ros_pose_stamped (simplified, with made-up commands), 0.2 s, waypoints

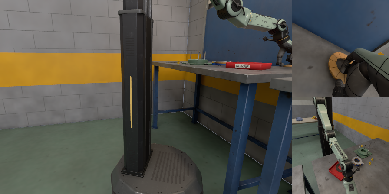R 752 336 870, -1 0 -100, 97 24 -1, 10, tips 23 34 130, 25 74 131, 8 52 78, -13 50 70. Base. Camera 151 -890 942, -24 94 -26, 97 25 1
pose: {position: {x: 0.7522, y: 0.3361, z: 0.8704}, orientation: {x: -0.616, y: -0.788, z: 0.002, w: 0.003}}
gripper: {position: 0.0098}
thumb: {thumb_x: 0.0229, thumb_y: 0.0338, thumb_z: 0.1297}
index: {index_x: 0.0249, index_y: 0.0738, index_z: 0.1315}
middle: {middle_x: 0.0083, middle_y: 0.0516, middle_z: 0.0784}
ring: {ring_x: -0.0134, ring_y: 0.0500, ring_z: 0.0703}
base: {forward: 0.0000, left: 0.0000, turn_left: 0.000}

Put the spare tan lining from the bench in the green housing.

pose: {position: {x: 0.7526, y: 0.3355, z: 0.8736}, orientation: {x: -0.616, y: -0.788, z: 0.000, w: 0.000}}
gripper: {position: 0.0000}
thumb: {thumb_x: 0.0236, thumb_y: 0.0457, thumb_z: 0.1236}
index: {index_x: 0.0269, index_y: 0.0588, index_z: 0.1225}
middle: {middle_x: 0.0083, middle_y: 0.0527, middle_z: 0.0762}
ring: {ring_x: -0.0134, ring_y: 0.0505, ring_z: 0.0687}
